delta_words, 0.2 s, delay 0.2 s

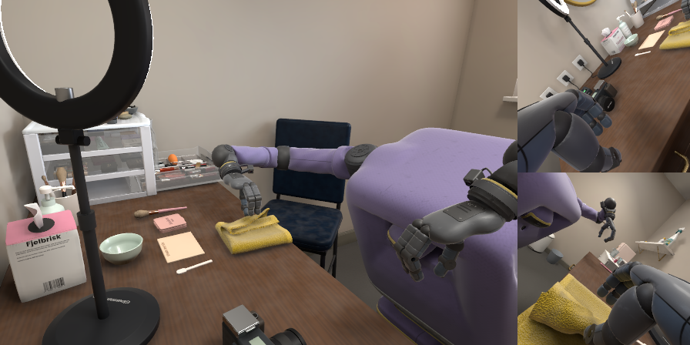R -21 357 778, 19 90 -40, 38 -44 -81, 40, tips 17 12 106, 26 68 106, 7 68 106. L 252 274 399, -9 100 0, 99 9 14, 29, tips 17 -18 106, 26 -62 106, 7 -62 106. Camera 420, 0 30 95, 100 -1 0

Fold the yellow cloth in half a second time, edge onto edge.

R left 12 up 46 away 51 tipaway 4 cw 5 tipleft 1 close 1t500499500i500501500m500500500 L right 0 close 1t500500500m500500500
